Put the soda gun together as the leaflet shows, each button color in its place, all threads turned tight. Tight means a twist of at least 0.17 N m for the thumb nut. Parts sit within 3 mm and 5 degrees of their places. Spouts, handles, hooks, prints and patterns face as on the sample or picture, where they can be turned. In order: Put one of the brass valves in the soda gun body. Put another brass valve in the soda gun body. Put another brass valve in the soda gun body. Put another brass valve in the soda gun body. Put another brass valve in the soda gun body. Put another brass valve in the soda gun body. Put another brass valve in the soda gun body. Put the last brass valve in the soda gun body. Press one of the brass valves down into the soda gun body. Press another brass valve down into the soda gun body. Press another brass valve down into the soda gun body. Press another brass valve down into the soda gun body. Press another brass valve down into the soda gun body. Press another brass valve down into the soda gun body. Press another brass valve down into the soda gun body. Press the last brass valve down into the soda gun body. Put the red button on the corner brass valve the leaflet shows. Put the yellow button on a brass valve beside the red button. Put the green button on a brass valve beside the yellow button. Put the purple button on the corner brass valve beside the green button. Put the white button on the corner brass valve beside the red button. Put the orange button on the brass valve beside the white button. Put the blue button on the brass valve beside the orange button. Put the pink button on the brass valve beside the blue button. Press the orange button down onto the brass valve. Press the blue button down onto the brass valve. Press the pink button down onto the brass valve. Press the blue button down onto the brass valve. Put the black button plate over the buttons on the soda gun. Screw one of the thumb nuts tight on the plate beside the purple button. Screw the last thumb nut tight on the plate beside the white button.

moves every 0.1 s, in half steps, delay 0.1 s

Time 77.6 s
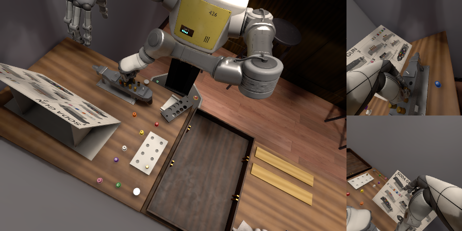C563 R458601360500600500465501406104t509490633i525612635m507613635r489613631e411586439 L478666367499600500596501527000t517459634i517438635m507451567r489453560e577593328

L502496500t500501500i500499500
L502496500
L504484500t500500499i500499500e502482504
L504462500500496500500i500499500
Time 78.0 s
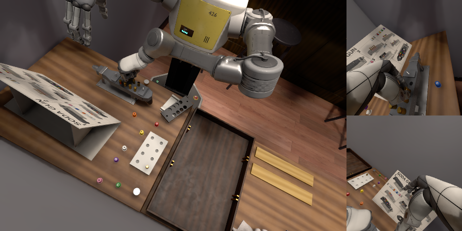C563 R457601360500600501465501406104t509490633i525612635m507613635r489613631e411586439 L478666367500600500596500527002t517462634i517436636m507451567r489453560e577592328

L508448481500490500500t499504500i499496500m500500501
L519450448500480500500t499506501i499495500m500500502r500502505
L528466416500472500500t499506501m500502507
L532492399500470500500m500501505r500501506e547498486
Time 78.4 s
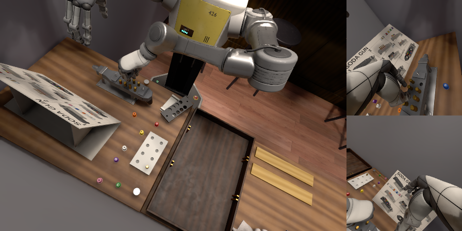C563 R457600360500600500465500406104t509490633i525612635m507613635r489613631e411586439 L481656359500600500593500537008t516466634i517432636m507451569r489455563e581585329

L532512395500470500500m500501507r500501506e542510486
L532516395500470500500m500500506r500501505e540516486
L532516395498470500500m500500506r500501504e535518487
L532518395498468500500m500500502e529520489
